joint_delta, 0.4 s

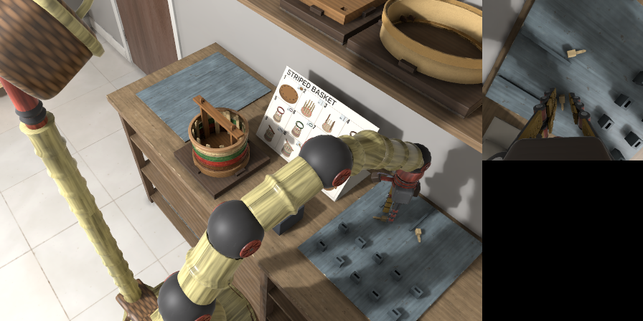R joints 12 37 26 64 0 52 48, 726 -152 54, 0 -1 -100, -86 -50 0, 28. Torso joints 205. Base. Camera -114 -358 1223, 44 47 -77, 71 -71 -3

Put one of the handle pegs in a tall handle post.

R499502500499499499501500 B500500500
